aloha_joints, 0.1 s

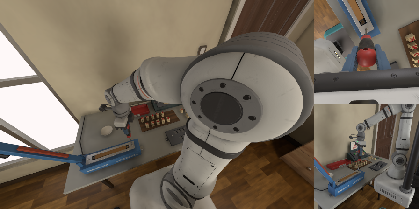R joints -29 -4 128 1 55 -40, 357 166 256, 0 1 -100, 93 -37 0, 31. Torso joints 486. Base. Camera 2 123 724, 70 -24 -67, -33 -94 0
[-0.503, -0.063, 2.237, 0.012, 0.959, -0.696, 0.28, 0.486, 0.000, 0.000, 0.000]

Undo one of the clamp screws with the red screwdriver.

[-0.511, -0.057, 2.234, 0.001, 0.959, -1.223, 0.00, 0.486, 0.000, 0.000, 0.000]
